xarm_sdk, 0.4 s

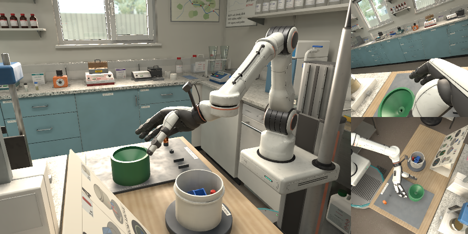R 697 68 134, 79 -1 -62, -2 -100 -1, 136, tips 21 -14 176, 30 146 178, 6 147 178, -18 148 173, -39 144 148. Camera 866 819 469, -33 -89 -32, -94 35 -1
arm.set_servo_cartesian([696.8, 68.2, 133.9, -179.4, -52.0, -1.8])
arm.set_gripper_position(850)
arm.move_thumb(21.2, -14.5, 175.5)
arm.move_index(30.1, 146.3, 177.7)
arm.move_middle(5.9, 147.2, 178.1)
arm.move_ring(-17.7, 148.2, 172.7)
arm.move_little(-39.3, 143.7, 147.7)

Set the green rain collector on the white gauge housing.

arm.set_servo_cartesian([729.2, 67.9, 105.6, -179.5, -52.0, -1.8])
arm.move_thumb(21.2, -14.7, 176.0)
arm.move_index(30.1, 147.8, 177.4)
arm.move_middle(6.0, 147.0, 178.0)
arm.move_ring(-17.6, 148.2, 172.7)
arm.move_little(-39.7, 147.0, 146.3)
